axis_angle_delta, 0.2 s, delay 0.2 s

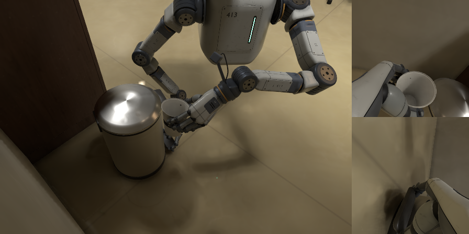R 204 -271 42, 31 -60 -74, 89 46 -1, 93, tips 12 -9 124, 21 104 125, 4 94 126, -10 43 56, -22 42 51. L 387 -220 462, -34 -70 -63, -90 44 0, 68, tips 15 -6 124, 21 -89 125, 4 -88 125, -12 -84 122, -27 -85 110. Camera 900 -224 1066, -64 0 -77, 2 100 -2

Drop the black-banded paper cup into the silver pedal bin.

right position: -0.3 0.9 0.0; rotation: 0.89 0.32 0.32 0.8; gripper: 9.6; thumb: 0.2 -0.4 -0.1; index: 0.2 0.2 0.0; middle: 0.1 1.3 0.0; ring: 0.0 0.0 0.3; little: 0.0 0.0 0.2
left position: 0.0 0.0 -0.1; rotation: 0.26 0.82 0.52 0.1; gripper: 5.3; thumb: 0.0 -1.1 0.0; index: 0.0 0.7 0.0; middle: 0.0 0.4 0.0; ring: 0.0 -0.1 0.0; little: 0.0 0.0 0.0
